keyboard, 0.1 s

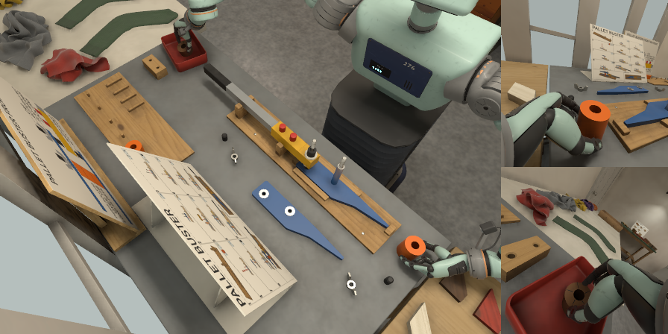R -237 781 912, -12 99 -10, -66 0 76, 25, tips 12 12 104, 12 61 105, 6 38 53. L 368 798 218, -54 57 61, 75 0 66, 26, tips 12 -13 104, 12 -65 105, 5 -38 53. Base. Camera 1669, -1 87 49, 100 1 0

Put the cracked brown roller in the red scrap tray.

R> f3 x15 thumb 0 -3 2 index -1 3 1 L> x15
